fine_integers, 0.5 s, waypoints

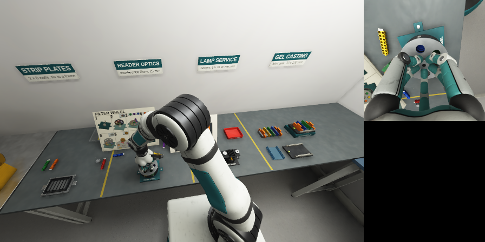R 409 335 934, 0 -1 -100, -41 91 -1, 19, tips 0 -18 146, 17 -5 147, 10 13 146, -10 14 146, -18 -6 146. Base. Head -8 45. Camera 22 178 1686, 70 -10 -71, -14 -99 0
40854,33513,93431,6596,-30658,120,1854,0,-1787,14634,1681,-525,14652,978,1346,14590,-1040,1383,14611,-1759,-574,14587,0,0,0,-1405,7846

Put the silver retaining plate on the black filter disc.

40838,33626,92716,6598,-30662,118,376,0,-491,13908,-274,-300,13587,-66,94,13687,259,82,13611,25,-333,13587,-13,9,-1,-1411,7848
